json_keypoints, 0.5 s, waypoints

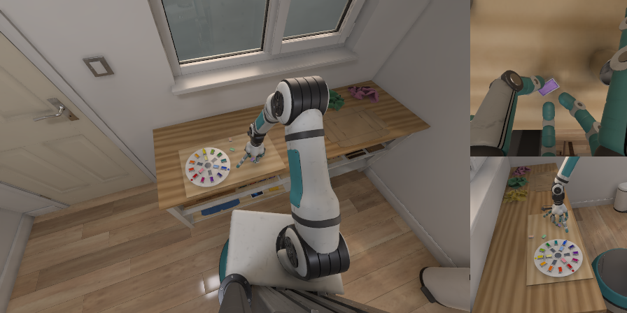R 552 131 40, 0 0 -100, -52 -85 0, 29, tips 0 -22 147, 113 -37 129, 14 18 147, -13 18 147, -109 -36 132. Camera 12 194 886, 54 5 -84, 9 -100 0
{"arm": {"points": [552.1, 131.2, 159.7, 564.6, 152.4, 39.7, 538.9, 110.5, 39.7], "thumb": [0.0, -22.5, 147.1], "index": [112.8, -36.7, 129.1], "middle": [13.5, 18.2, 146.8], "ring": [-13.1, 18.2, 146.7], "little": [-109.2, -35.8, 132.4]}}

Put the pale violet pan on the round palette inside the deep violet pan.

{"arm": {"points": [552.2, 131.7, 144.8, 564.8, 152.9, 24.8, 539.0, 110.8, 24.8], "thumb": [0.0, -21.6, 147.0], "index": [112.7, -36.2, 130.1], "middle": [13.4, 18.8, 146.7], "ring": [-13.3, 18.3, 146.7], "little": [-111.7, -36.8, 129.5]}}
